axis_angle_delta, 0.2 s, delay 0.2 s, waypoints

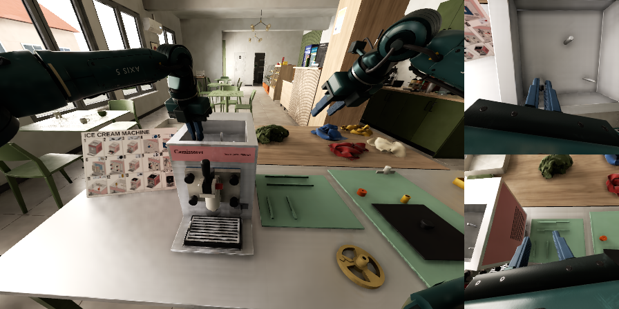R 509 -375 414, 64 0 -77, 0 -100 0, 44. L 579 -4 338, 23 -13 -96, -49 -87 0, 11. Base. Camera 116 -19 531, 85 -18 -50, -20 -98 0

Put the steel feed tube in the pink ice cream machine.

right position: 0.1 0.1 -0.1; rotation: 0.00 1.00 -0.01 0.1
left position: 0.1 0.0 -0.1; rotation: 0.65 0.28 0.70 0.9; gripper: 0.0
base: 0.0 0.0 0.0
